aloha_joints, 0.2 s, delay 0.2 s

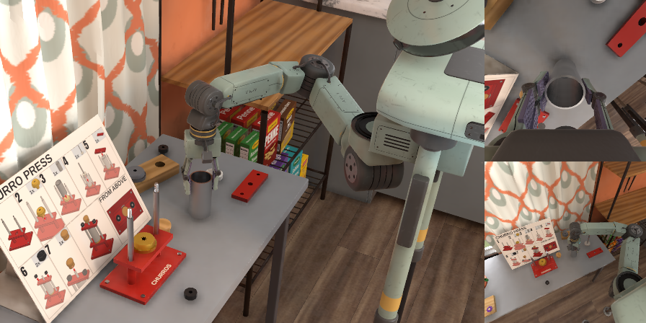R joints 52 97 -80 120 -79 95 -56, 635 59 96, 0 0 -100, -82 -57 0, 57. Torso joints 572. Base. Camera -10 1414 1147, 31 -78 -55, -91 -41 7
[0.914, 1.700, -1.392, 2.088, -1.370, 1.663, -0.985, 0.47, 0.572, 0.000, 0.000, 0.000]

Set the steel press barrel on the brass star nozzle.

[0.864, 1.828, -1.221, 2.001, -1.188, 1.768, -0.959, 0.39, 0.572, 0.000, 0.000, 0.000]
